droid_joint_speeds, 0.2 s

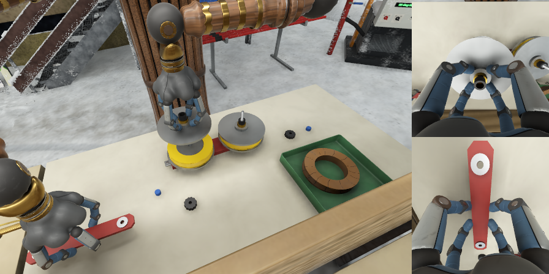R joints 56 89 -115 81 93 -64 -109, 727 -468 65, 0 0 -100, -70 71 0, 52, tips 0 -37 177, 34 3 176, 3 34 176, -34 -3 176. L joints 14 80 -92 109 80 -91 50, 528 -108 193, 0 0 -100, -70 71 0, 45, tips 0 33 178, 32 0 178, 0 -32 178, -33 0 178. Torso joints 428. Base. Camera 1025 -192 627, -66 21 -73, 36 93 -6

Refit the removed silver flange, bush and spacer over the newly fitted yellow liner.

[0.00, 0.00, 0.00, 0.00, 0.00, 0.00, 0.00, 0.81, 0.000, 0.000, 0.000, 0.000, 0.000, 0.000, 0.000, 0.000, 0.000, 0.000, 0.000, 0.000, 0.06, -0.04, -0.04, 0.01, -0.05, 0.02, -0.04, 0.84, 0.000, 0.000, 0.000, 0.000, 0.000, 0.000, 0.000, 0.000, 0.000, 0.000, 0.000, 0.000, 0.002, 0.000, 0.000, 0.00]
